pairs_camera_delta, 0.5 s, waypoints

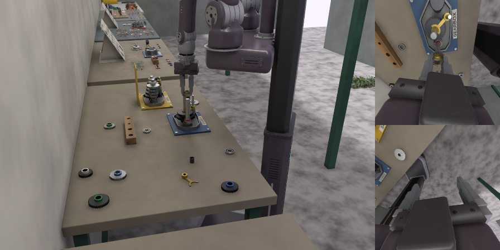R 162 -470 1786, 1 91 42, 33 -40 85, 94. L -2 -146 1418, 1 91 42, 99 6 -15, 24. Base. Camera 648, -1 -90 -43

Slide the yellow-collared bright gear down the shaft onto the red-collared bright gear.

R: position x=-1 y=+0 z=+1 rotation rx=+0.2 ry=+0.1 rz=-0.3 | L: position x=+2 y=+12 z=+3 rotation rx=+0.0 ry=+0.0 rz=-0.1 grip=-24 | base forward=+0 left=+0 turn_left=+0.0
